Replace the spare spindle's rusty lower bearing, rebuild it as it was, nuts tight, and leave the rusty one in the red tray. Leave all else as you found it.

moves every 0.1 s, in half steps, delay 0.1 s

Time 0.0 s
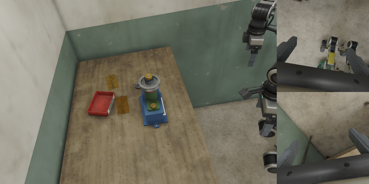C546 R606666451500600500475500403110e654623504 L586665363500600500525500597110e639619314

hold
R500496500 L500496500
R500488500e500488500 L500488500e500488500
R500474500e500474500 L500474500e500474500
R500462500e500462500 L500462500e500462500
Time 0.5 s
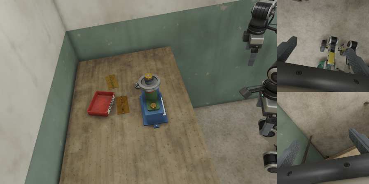C546 R606663451500600500475500403110e654620504 L586662363500600500525500597110e639617314

R500454500e501456498 L500454500e502456501
R500448500e501454498 L500448500e501454503
R500452500e500456500 L500452500e500456500
R500454500e500456500 L500454500e500456500
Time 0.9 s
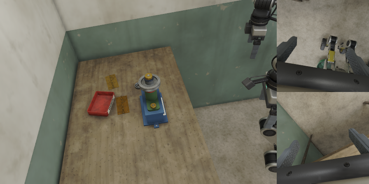C546 R606653451500600500475500403110e654610504 L586652363500600500525500597110e639607315

R500456500e500456500 L500458500e500456500
R500456500e500456500 L500456500e500456500
R500458500e500458500 L500458500e500456500
R500460500e500458500 L500458500e500458500
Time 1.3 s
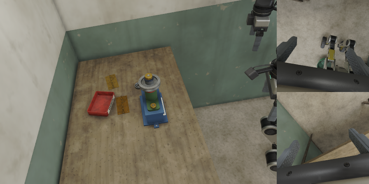C546 R606644451500600500475500403110e654603504 L586643363500600500525500597110e639600315

R500460500e500458500 L500458500e500458500
R500460500e500458500 L500460500e500458500
R500458500e500458500 L500460500e500458500
R500458500e500458500 L500460500e500458500
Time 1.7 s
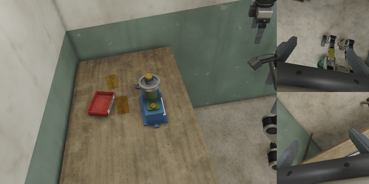C546 R606635451500600500475500403110e654592504 L586633363500600500525500597110e639589315

R500458500e500458500 L500458500e500458500
R500460500e499460502 L500460500e498460499
R500466500e499460502 L500464500e499460497
R500476500e498466504 L500476500e499466497
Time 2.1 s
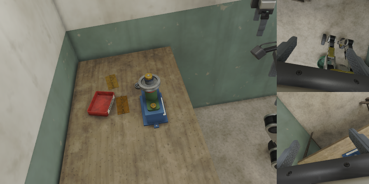C546 R606626451500600500475500403110e654583504 L586625363500600500525500597110e639580315

R500488500 L500488500
L500498500
hold
hold
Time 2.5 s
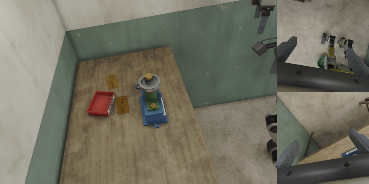C546 R606625451500600500475500403110e654581504 L586624363500600500525500597110e639578314

hold
hold
R500500500 B504500503
B512500509
B523500516
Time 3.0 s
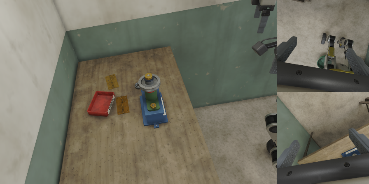C546 R605625451500600500476500403110e651581504 L585623363500600500524500597110e638578314

B534501524
L496502498 B543501530
R496500498 B551502536
B558502541
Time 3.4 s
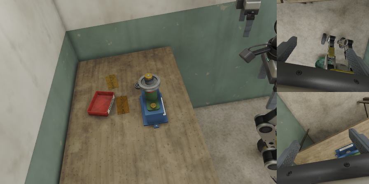C546 R584625446500600500485500401110e627581503 L573623357500600500515500599110e629578313

B563503545
B567503548
B569503549
B569503549
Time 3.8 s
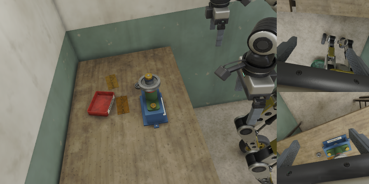C546 R553625435500600500498500400110e587581497 L554624345500600500502500600110e616578309

B568503548
B565503546
B560502543
B554502539
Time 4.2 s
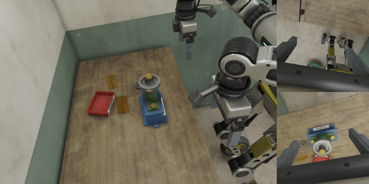C546 R523625419500600500512500401110e548581486 L536624330500600500488500599110e603578304

B547502534
B538501528
B528501521
B518500513
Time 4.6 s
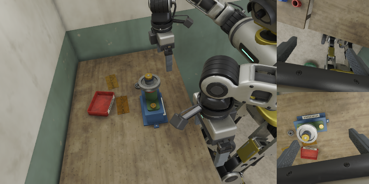C546 R507625409500600500520500402110e529581478 L528624321500600500480500598110e597578300

R504498502 L503498504 B508500505
hold
hold
hold
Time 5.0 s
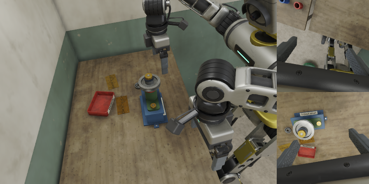C546 R505625407500600500522500402110e523581475 L526623320500600500479500598110e595578299

hold
hold
hold
R491496513500528500497 L501500494499510511500
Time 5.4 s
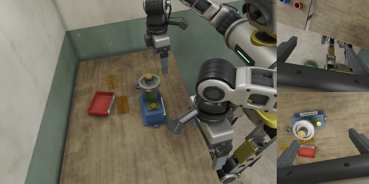C546 R505625407500600500522500402110e523581476 L526624320500600500479500598110e595578299

R482494526500558500492 L499500488500520521500
R479500532500584500500 L500500487499524527500
R478512529500600500495e518486518 L500498487498524526500
R479518527500608500500e519482515 L500500487498524526500
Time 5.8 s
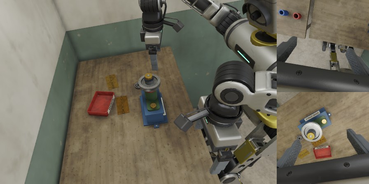C546 R500625412500600500466500406097e526579479 L526624317483599500494499600110e602584294

R482516526500610500495e518484514 L502500488497520523500
R483516523500610500500e517486511 L502500492497512514500
R483518523500610500495e516486508
R483518523500610500500e515486506
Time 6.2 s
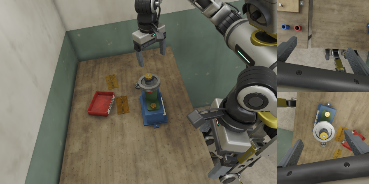C546 R497628417500600500413500450087e528577482 L527624315472596501504500600110e607589290

R484518521500610500495e516484504
R485516519500610500500e514488503 L500500500
R485518519500610500495e505500507
R484520521500610500500e494512515
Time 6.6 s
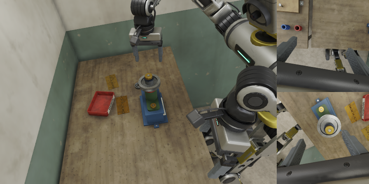C546 R493633422500600500408500538077e532574483 L526624315472596501504500600110e607589290

R484522521500610500495e490514515
R484522521500610500500e489518517
R484524521500610500495e490518515
R484528521500610500500e486522518
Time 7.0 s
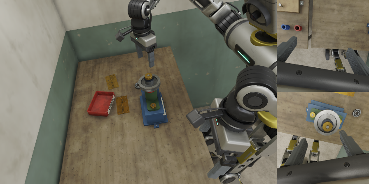C546 R490637427500600500463500593067e530578487 L526624315473596501504500600110e607589290

R484532521500606500500e487522516
R487542520500584500500e487524516
R489548517500558500500e484530517
R494532508501530498500e485524510
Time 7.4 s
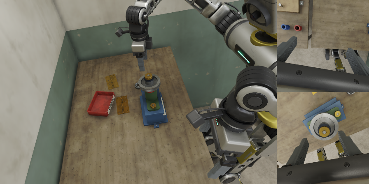C546 R487646431500600500524500597067e527583491 L526624315473596501504500600110e607589290

R498512504500510500497
R500500500502500501497
hold
R500500500500500500500
